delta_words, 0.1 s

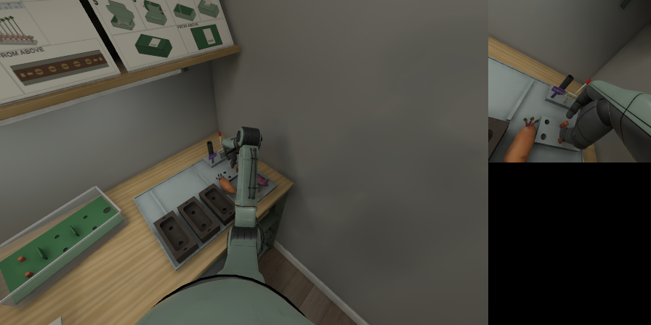R -64 622 627, -4 100 5, -45 -6 89, 11, tips 20 35 148, 21 78 150, 8 52 89, -13 48 80. Base. Camera 748, 0 71 70, 100 0 0

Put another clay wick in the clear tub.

R right 26 down 21 away 14 cw 2 open 1t500500500i500500500m500500500r500501500 B500500500
